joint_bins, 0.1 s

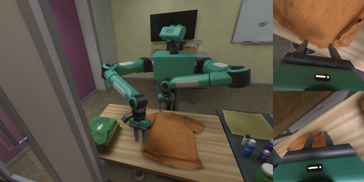R joints 101 28 -106 82 -92 65 -103, 741 -130 909, 32 8 -94, -33 -92 -19, 39. L joints 101 14 -103 120 -86 75 -57, 394 -29 873, 0 0 -100, 32 -95 1, 75. Torso joints 541. Base. Camera 1184 16 1458, -83 -28 -48, -28 96 -7

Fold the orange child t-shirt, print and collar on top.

127 127 128 127 129 128 140 83 129 126 128 125 130 126 140 161 130 128 128 128
